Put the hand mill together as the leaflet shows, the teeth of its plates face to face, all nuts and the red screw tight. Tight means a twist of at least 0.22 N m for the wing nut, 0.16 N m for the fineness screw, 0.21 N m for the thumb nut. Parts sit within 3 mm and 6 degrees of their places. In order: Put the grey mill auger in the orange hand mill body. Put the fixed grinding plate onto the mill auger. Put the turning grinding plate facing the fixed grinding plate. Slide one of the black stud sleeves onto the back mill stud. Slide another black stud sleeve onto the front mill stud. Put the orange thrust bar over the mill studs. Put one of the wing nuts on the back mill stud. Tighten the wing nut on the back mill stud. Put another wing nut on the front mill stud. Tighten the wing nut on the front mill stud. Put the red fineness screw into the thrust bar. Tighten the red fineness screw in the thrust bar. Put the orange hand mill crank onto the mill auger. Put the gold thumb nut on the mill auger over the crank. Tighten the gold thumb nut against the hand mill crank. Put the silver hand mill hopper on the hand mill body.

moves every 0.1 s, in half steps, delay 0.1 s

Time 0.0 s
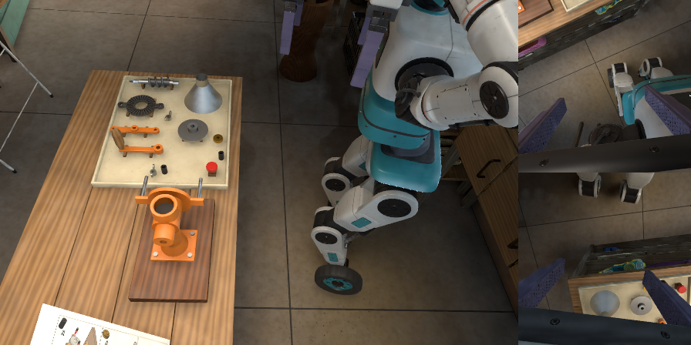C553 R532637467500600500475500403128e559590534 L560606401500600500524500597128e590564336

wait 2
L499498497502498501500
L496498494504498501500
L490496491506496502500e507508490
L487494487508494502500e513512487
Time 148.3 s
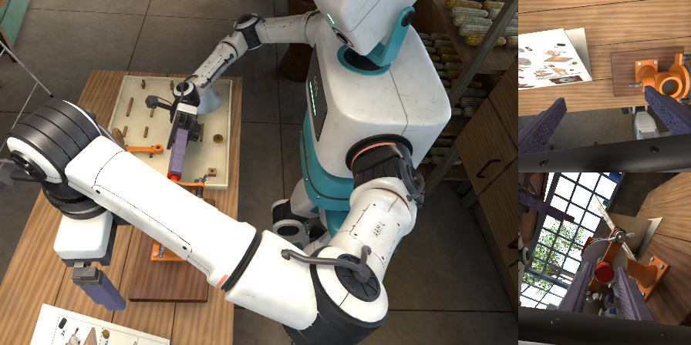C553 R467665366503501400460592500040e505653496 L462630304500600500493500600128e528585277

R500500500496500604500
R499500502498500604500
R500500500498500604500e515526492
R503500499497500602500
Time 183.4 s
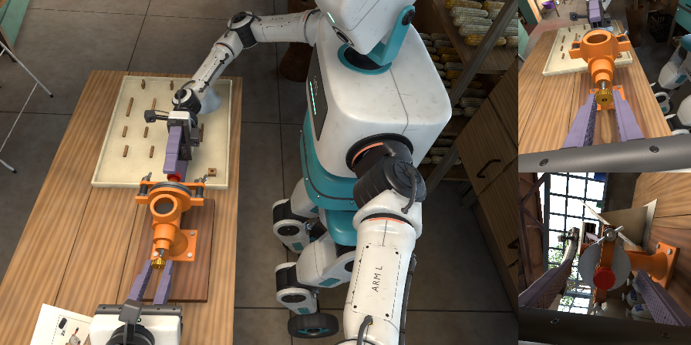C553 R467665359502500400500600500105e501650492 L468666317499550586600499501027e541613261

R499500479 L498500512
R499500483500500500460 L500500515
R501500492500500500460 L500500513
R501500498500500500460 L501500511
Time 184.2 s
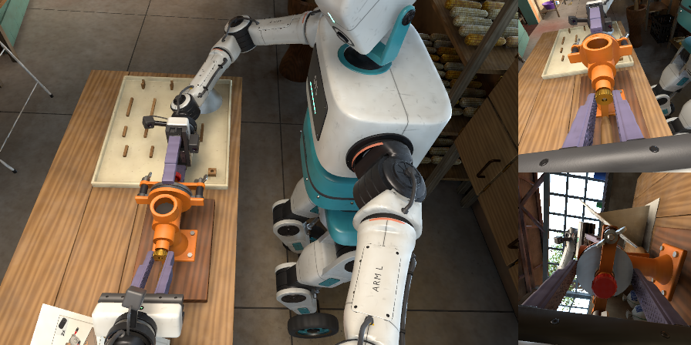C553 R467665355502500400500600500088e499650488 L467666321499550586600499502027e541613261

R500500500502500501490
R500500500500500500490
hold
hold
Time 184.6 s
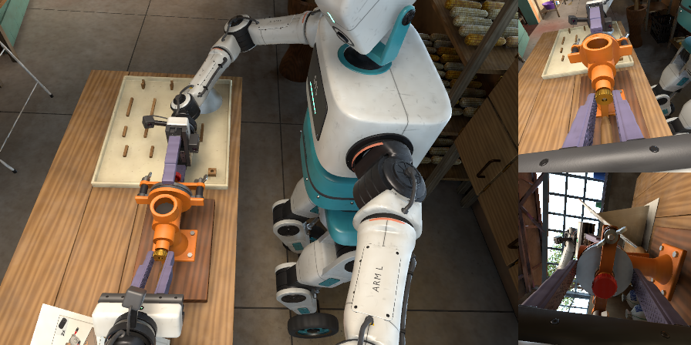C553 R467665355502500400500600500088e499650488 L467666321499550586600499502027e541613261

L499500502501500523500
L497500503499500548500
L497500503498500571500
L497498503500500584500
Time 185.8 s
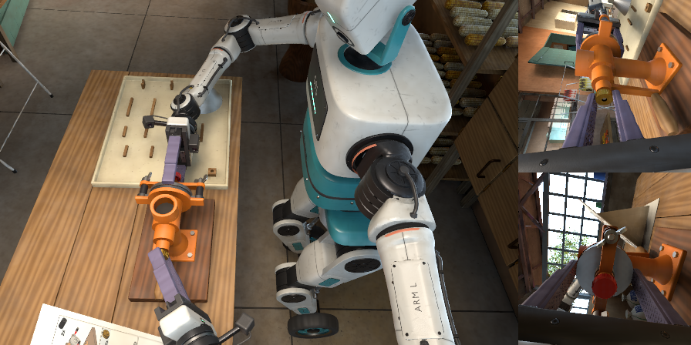C553 R467664355502500400500600500088e499650488 L466665321450513585526597501027e567622257

L499496504497502560500
L499496504498502565500
L501496504498502571500
L501496504499500575500
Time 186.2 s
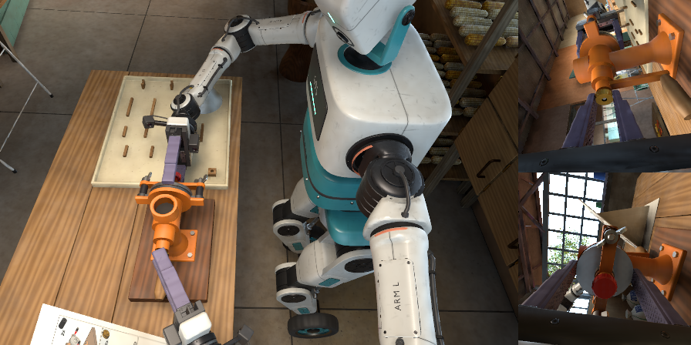C553 R467664355502500400500600500088e499650488 L466664321449489585479598500027e560623257

L501496504499500569500
L501498504497500556500
L501498504498500533500
hold
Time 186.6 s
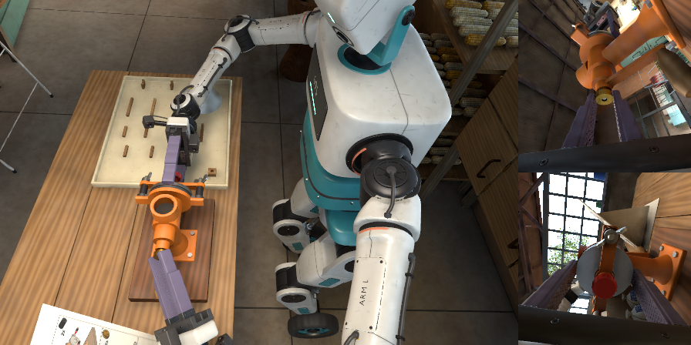C553 R467665355502500400500600500088e499650488 L466663321459468585437578499027e545629260

hold
L501500504498502499515
L501500504500502500511
hold
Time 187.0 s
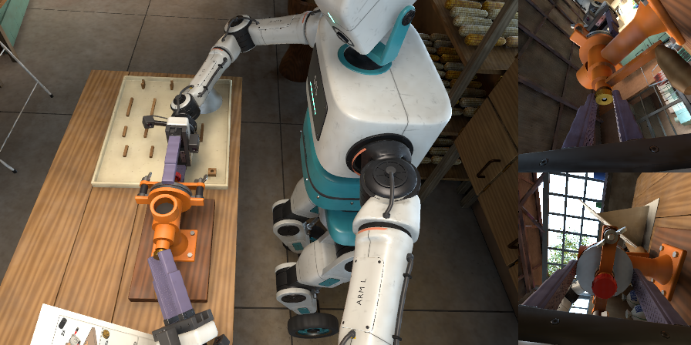C553 R467665355502500400500600500088e499650488 L466663321460468586436577499028e544629261

hold
L499500497499500496500
L499502497500500475500
L499502497501500452500
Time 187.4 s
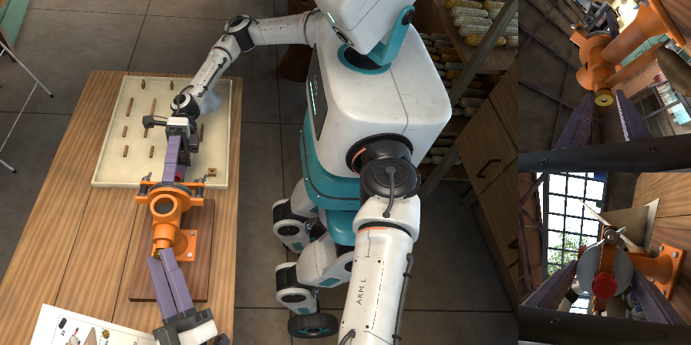C553 R467665355502500400500600500088e499650488 L466664322459469586439579499038e544629261

L499502497501500433500
L499504497500502422500
L501504498501500425500
L501504498502500429500
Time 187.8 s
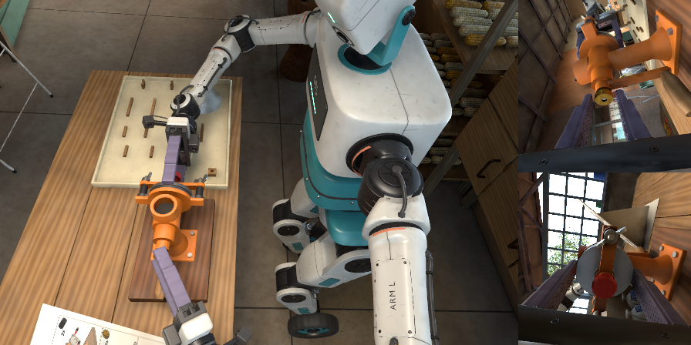C553 R467665355502500400500600500088e499650488 L466664321449493586486599500038e558623257

L501502498503500434500
L501502498501500437500
L501504498501500439500
L500504500501500437500
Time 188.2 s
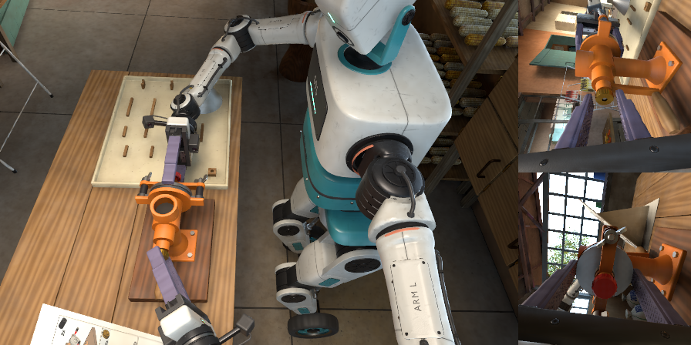C553 R467665355502500400500600500088e499650488 L466665321451517586534594500038e567622257

L502504501502500435500
L502504501503500432500
L504502501503500425500
L504502501502500416500
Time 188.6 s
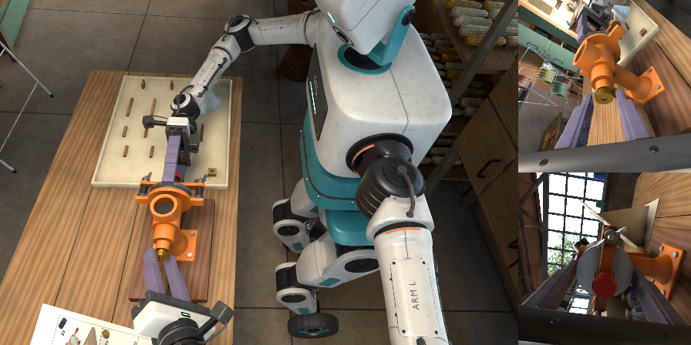C553 R467665355502500400500600500088e499650488 L466666321465537586575566502038e563621257

L504504499502500410500
Re500502500 L504502499503500406500e401478521
L504500501501500418500
L502498501499500437462
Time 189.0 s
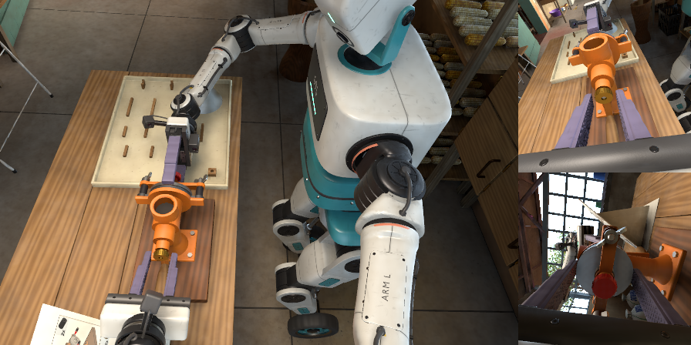C553 R467665355502500400500600500088e499650488 L467666321496550587600505502038e546618260

L504502501501500465500
hold
hold
hold
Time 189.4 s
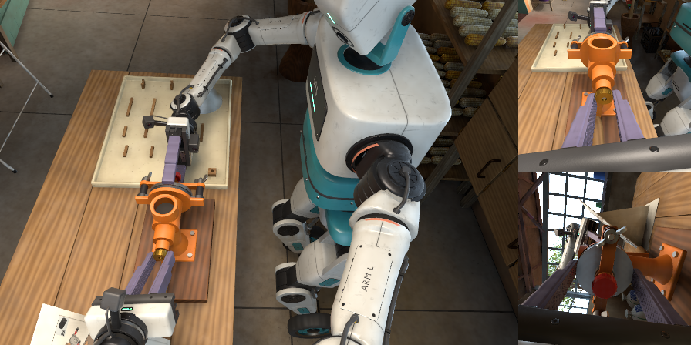C553 R467665355502500400500600500088e499650488 L468666321507549587598483502027e536616263

hold
L500500500499500504500
L497500501500500521500
L497500503499500544500
L497500503498500565500
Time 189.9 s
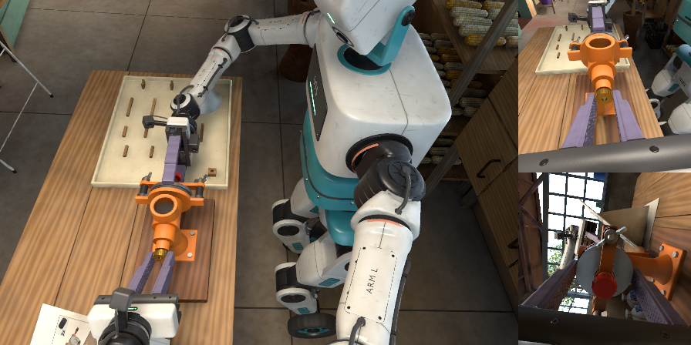C553 R467665355502500400500600500088e499650488 L467666321501550587600494502027e539617262

L495500503499500580500
L495498503499500582500
L497498503498500577500
L497498503498502571500
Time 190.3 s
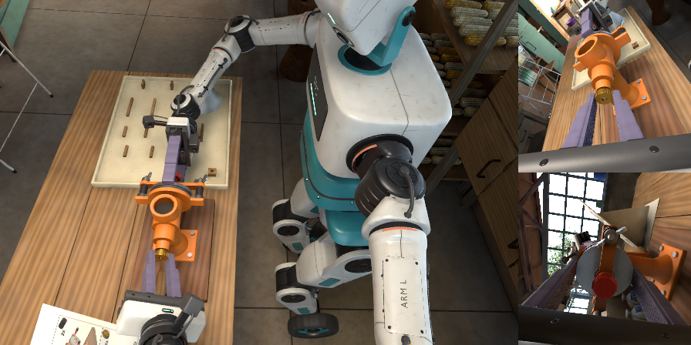C553 R467665355502500400500600500088e499651488 L467666321473543586586550502027e556620257

L497498503498502565500
L499498504500502559500
L499498502499500556500
L499498502497500554500
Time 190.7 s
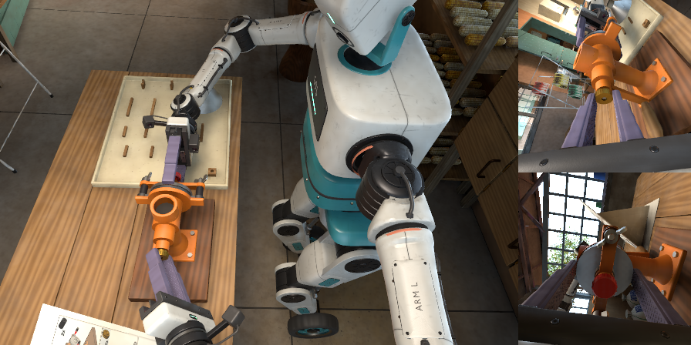C553 R467664355502500400500600500088e499651488 L466665321456526586553585501027e566621257

L499498504498502552500
L499496502497502554500
L499496502499502556500
L499496502498502558500
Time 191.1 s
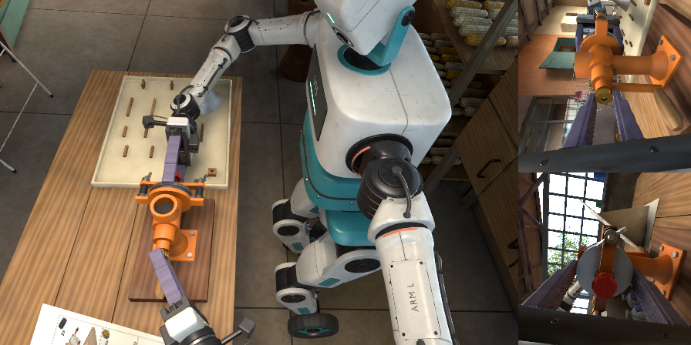C553 R467665355502500400500600500088e499650488 L466665321448507585514599501027e566622257

L502496501499502563500
L502496501498500571500e437514505
L502496501496500577500
L503498499497500568500
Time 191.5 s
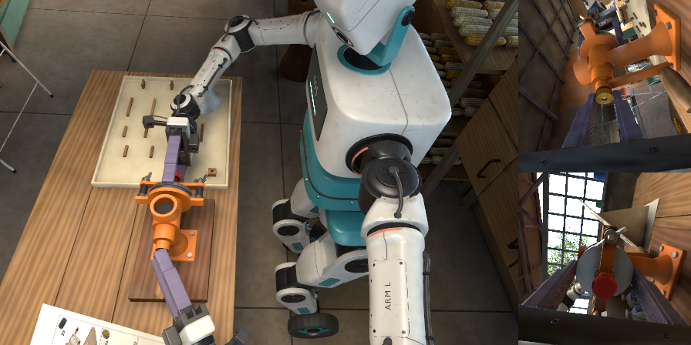C553 R467665355502500400500600500088e499650488 L466664321451481585464593500027e556625258

L503498499497500554500
L503500499498500531500
hold
hold
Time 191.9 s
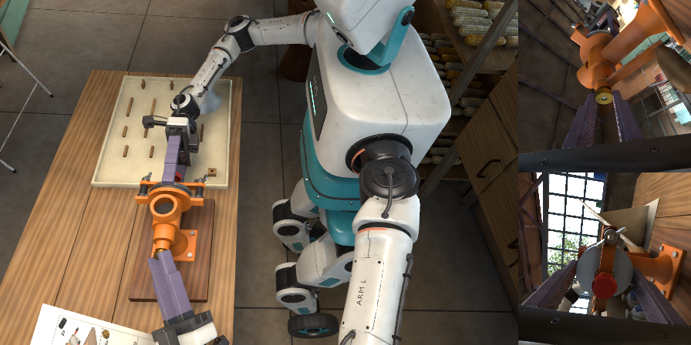C553 R467665355502500400500600500088e499650488 L466663321460467586436577499027e544630261

L500500500498500499514
L500500500498500499511
hold
hold
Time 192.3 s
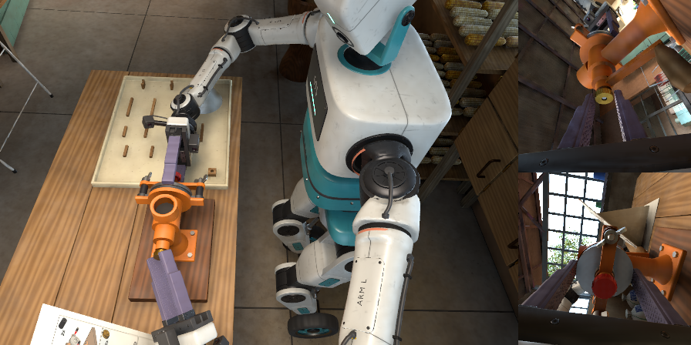C553 R467665355502500400500600500088e499650488 L466663321460468586436577499041e544630261

L500500500499500496500
L500502500500500475500
L500502500501500452500
L500502500503500434500
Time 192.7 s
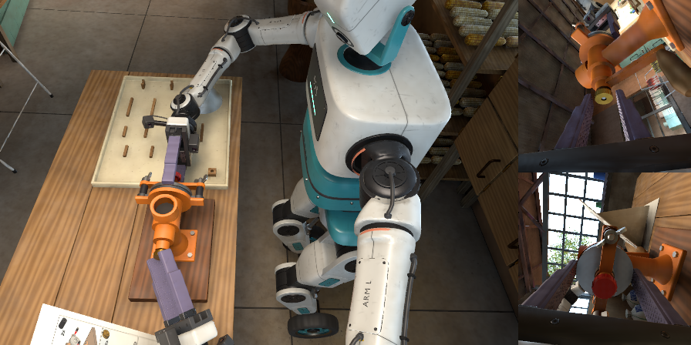C553 R467665355502500400500600500088e499650488 L466664321456473586447585499038e547629260

L497504501502500423500
L497504501502500423500
L500504500502500429500
L501504498500500435500
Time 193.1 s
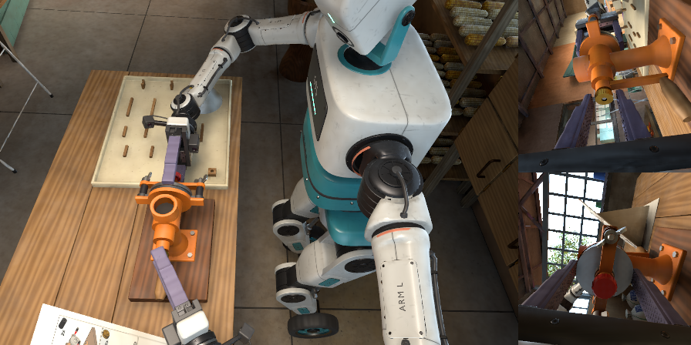C553 R467665355502500400500600500088e499650488 L466664321448499585499600500038e561623257

L501502498501500437500
L502502501503500438500
L502504501501500437500
L502504501502502435500
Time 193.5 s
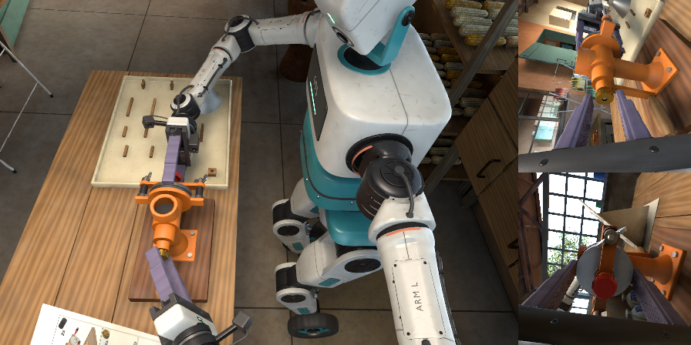C553 R467665355502500400500600500088e499650488 L466665321453523586545589501038e567622257

L502502501503500434500
L502504501501500425500
Re500500500 L504504501502500416500e433486506
L504502501502500410500
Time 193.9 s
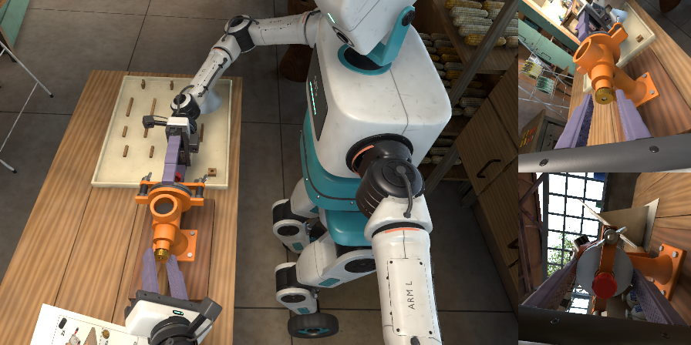C553 R467665355502500400500600500088e499650488 L467666321472542586585553501038e561621257

L504500499502500408500
L504502499501500418500
L504500501501500437462
L504500501501500465500
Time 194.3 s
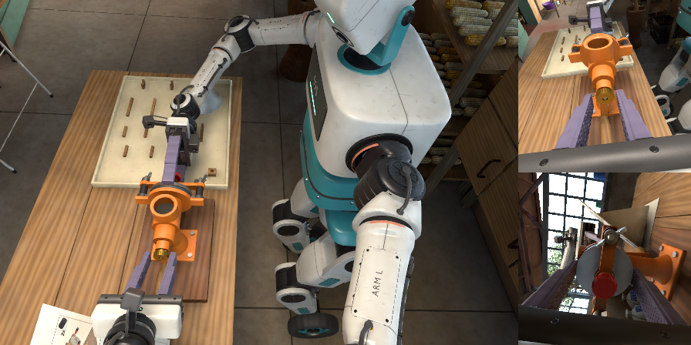C553 R467665355502500400500600500088e499650488 L467666321502550587600493502038e541617261

L502500501500500487500
hold
hold
hold
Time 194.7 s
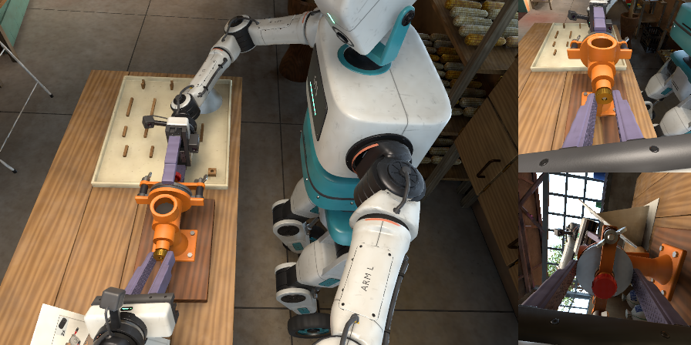C553 R467665355502500400500600500088e499650488 L468666321507549587598482502026e536617263

L499500502501500504500
L497500501499500523500
L497500501499500544500
L496500501500500565500
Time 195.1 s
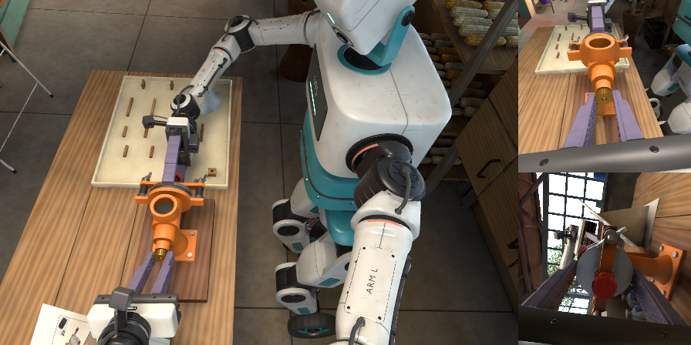C553 R467665355502500400500600500088e499650488 L468666321502550586600494501026e538617262

L496500501499500580500
L496498501499500582500
L496498501500500578500
L497498501500500571500
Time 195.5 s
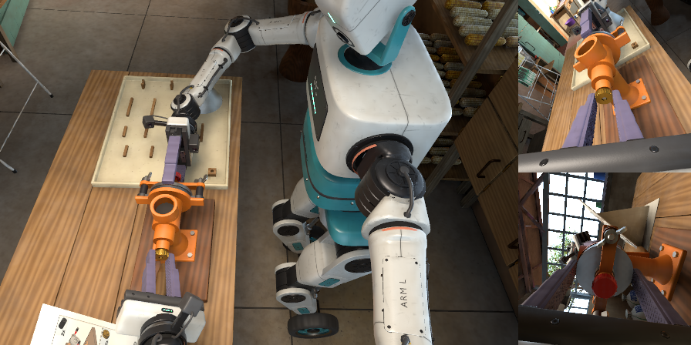C553 R467664355502500400500600500088e499651488 L467666321473544586586550501026e556620258

L497498501498500565500
L497498501498500558500
L497498501499500556500
L497498501499500554500
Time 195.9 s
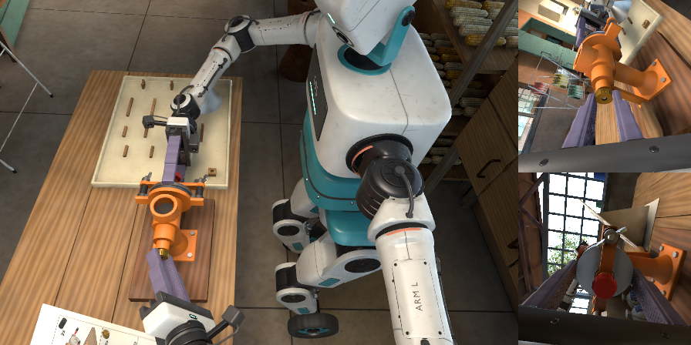C553 R467664355502500400500600500088e499651488 L466665321456526586553585501026e566621257

L497498501498500552500
L499496502497500554500
L499496502499500556500
L499496502497500560500
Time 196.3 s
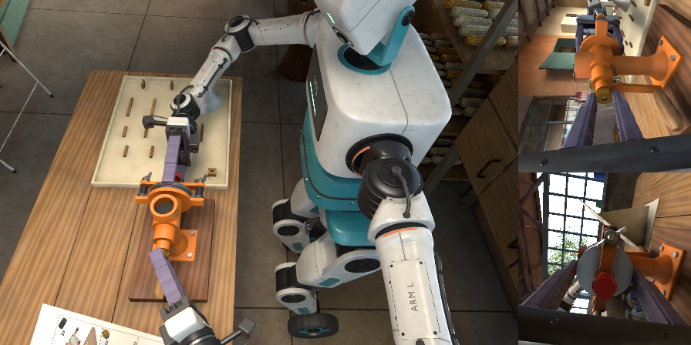C553 R467664355502500400500600500088e499651488 L466665321449507586514599501026e566622257

L500496500498500565500
L499496502498500571500e433516506
L502496501497500575500
L502496501497500568500
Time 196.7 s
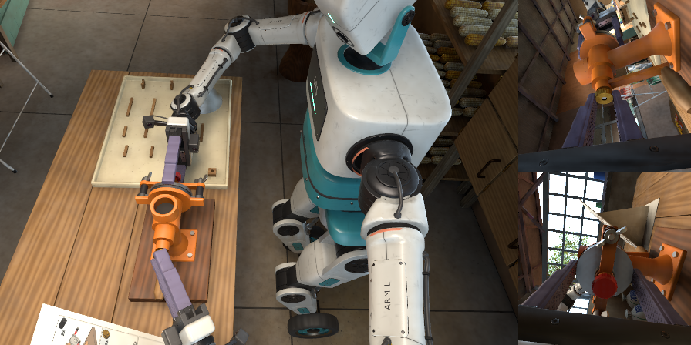C553 R467664355502500400500600500088e499650488 L466664321452481586464593500026e556625258

L501498503497500554500
L501500503498500531500
hold
hold
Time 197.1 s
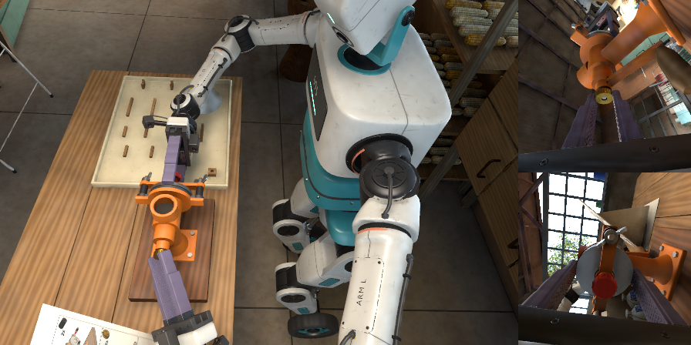C553 R467664355502500400500600500088e499650488 L466663321460467586435576499026e544630261

L499500502498500499514
L499500502498500499512
hold
hold
hold
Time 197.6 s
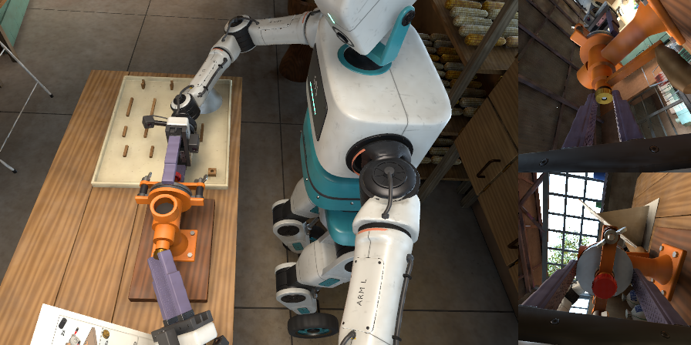C553 R467665355502500400500600500088e499650488 L466663321460467586436577499034e544630261

hold
L501500498499500496500
L500502500500500475500
L500502500501500452500
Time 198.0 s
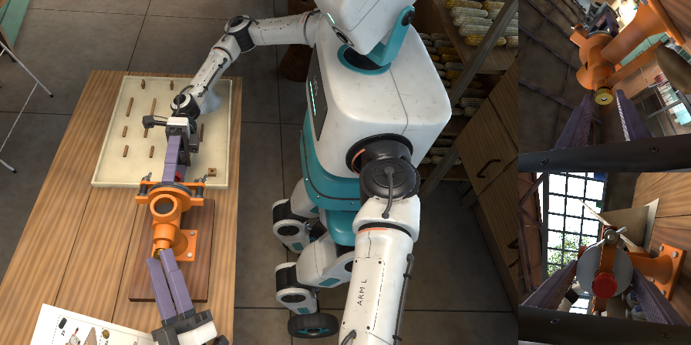C553 R467665355502500400500600500088e499650488 L466663321460468586437577499038e545630261

L500502500501500433500
L500504500502500421500
L500504500502500423500
L500504500502500429500
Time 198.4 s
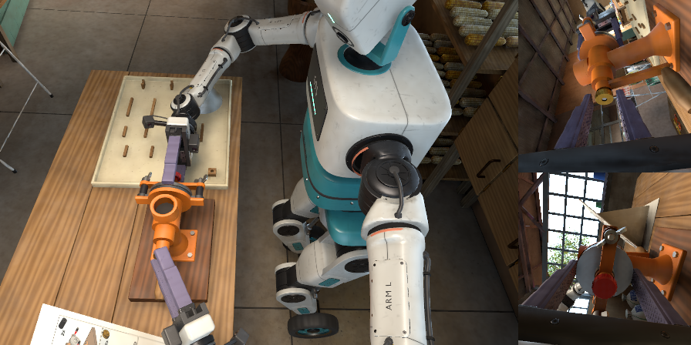C553 R467665355502500400500600500088e499650488 L466664321449489586479598500038e558624257

L501504498503500434500
L501502498501500437500
L500502500501500439500
L500504500501500439500
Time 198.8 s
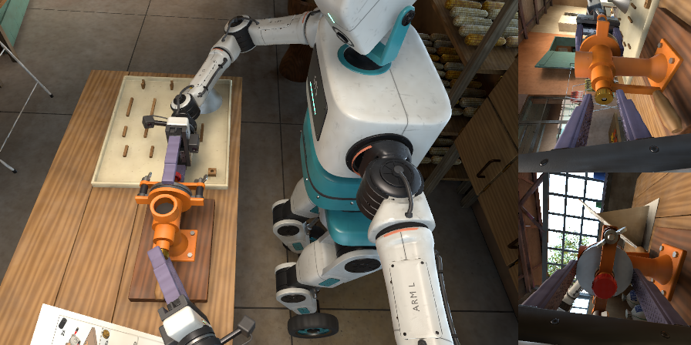C553 R467665355502500400500600500088e499650488 L466665321450515586529596501038e567622257

L502504501502500435500
L502504501503500432500
L502504501503500425500
L504502501502500416500
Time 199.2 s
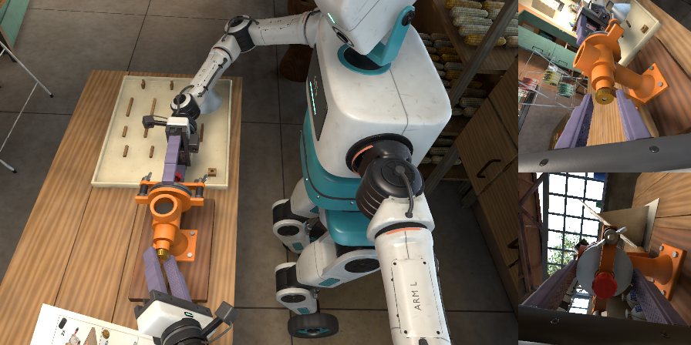C553 R467665355502500400500600500088e499650488 L466665321463535586570571501038e563621257

Re500500500 L504502499502500410500e417486511
L504502499502500408500
L504500501501500418500
L504500501500500435462
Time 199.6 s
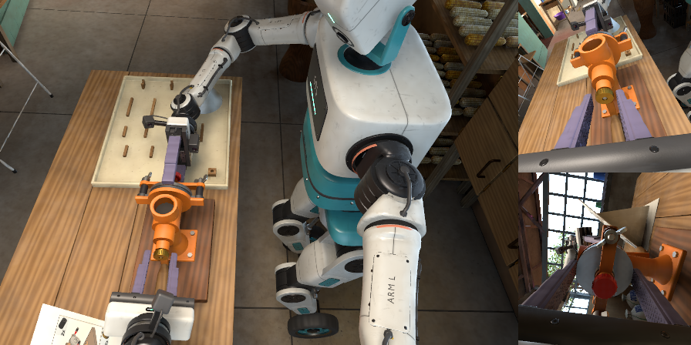C553 R467665355502500400500600500088e499650488 L467666321492549587599513502038e546619259

L502500501501500465500
hold
L502500501
hold
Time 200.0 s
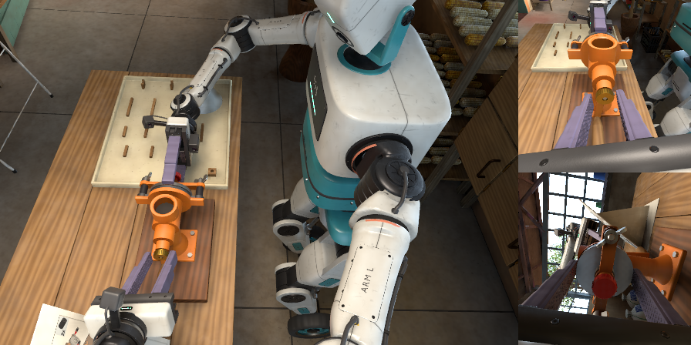C553 R467665355502500400500600500088e499650488 L468666321507549587598482502038e536618263

hold
L500500500499500504500
L498500499499500523500
L497500501499500544500
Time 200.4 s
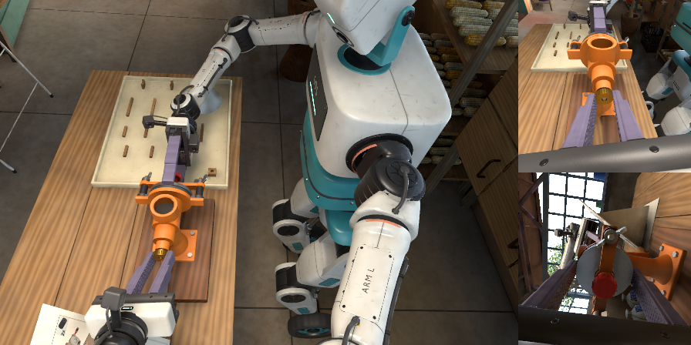C553 R467665355502500400500600500088e499650488 L468666321507549587599484502027e537618263

L497500501500500565500
L496500501499500580500
L496500501499500582500
L496498499498500577500
